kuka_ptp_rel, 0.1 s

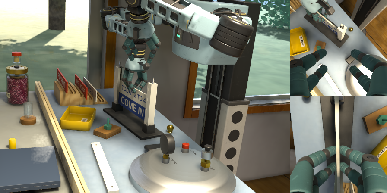R joints 80 33 -97 131 75 -87 90, 299 -60 149, 1 -1 -100, 99 15 1, 0, tips 19 -9 130, 19 7 130, -19 7 131, -19 -9 130. L joints 88 57 -72 114 -60 97 -158, 363 148 332, -27 -32 -91, -76 66 0, 43, tips 18 30 131, 19 -30 131, -19 -30 131, -19 30 131. Torso joints 734. Base. Camera 826 1220 556, -39 -87 -30, -92 39 8

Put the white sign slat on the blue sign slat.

R: PTP_REL {A1 0.24, A2 0.03, A3 0.35, A4 0.15, A5 0.46, A6 -0.26, A7 0.03}
R: GRIP(6.1)
R: SET_thumb({thumb_x 0.0, thumb_y -2.5, thumb_z 0.2})
R: SET_index({index_x 0.0, index_y 2.7, index_z 0.2})
R: SET_middle({middle_x 0.0, middle_y 2.6, middle_z 0.2})
R: SET_ring({ring_x 0.0, ring_y -2.6, ring_z 0.1})
L: PTP_REL {A1 -0.13, A2 0.14, A3 -0.13, A4 0.07, A5 -0.38, A6 -0.18, A7 0.01}
L: GRIP(43.5)
